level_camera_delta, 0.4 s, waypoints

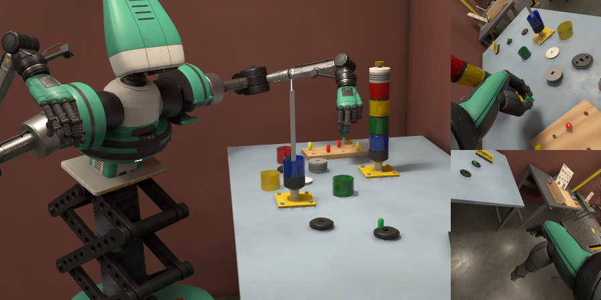R -366 300 1265, 0 100 0, 73 0 -68, 96, tips 15 -12 123, 21 106 124, 4 106 125, -13 107 122, -28 104 102. L 347 468 1839, 0 100 1, 8 -1 100, 5, tips 15 -35 124, 24 -55 125, 7 -55 125, -10 -42 58, -22 -41 52. Base. Camera 580, -1 27 96, 100 6 0

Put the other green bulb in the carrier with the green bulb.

R500500500t500500500i500500500r500500500 L461485406500503500495t500494499i499502499m499504498r500499499l501501500 B500500500
